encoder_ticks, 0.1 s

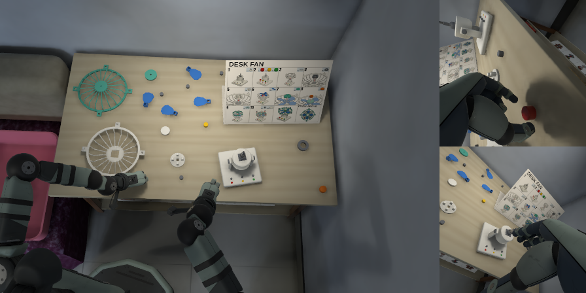R joints 155 53 58 118 74 -10 -28, 461 -256 334, 0 0 -100, 100 0 0, 81, tips 13 -10 103, 18 89 104, 3 90 105, -11 90 102. L joints 106 18 43 105 17 27 -81, 524 40 27, 33 19 -92, -50 87 0, 23, tips 12 -15 104, 13 -64 106, 5 -36 63, -9 -34 55. Torso joints 699. Base. Camera 158 -333 1580, 36 7 -93, 31 -95 5
3808,2646,2711,3391,2893,1932,1734,81,13,-10,103,18,89,104,3,90,105,-11,90,102,3249,2253,2543,3241,2242,2353,1121,23,12,-15,104,13,-64,106,5,-36,63,-9,-34,55,699,0,0,2048

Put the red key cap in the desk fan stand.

3809,2646,2711,3392,2894,1932,1734,81,13,-10,103,18,89,104,3,90,105,-11,90,102,3223,2257,2543,3217,2226,2351,1094,15,12,-19,104,13,-58,106,5,-36,63,-9,-34,55,699,0,0,2048
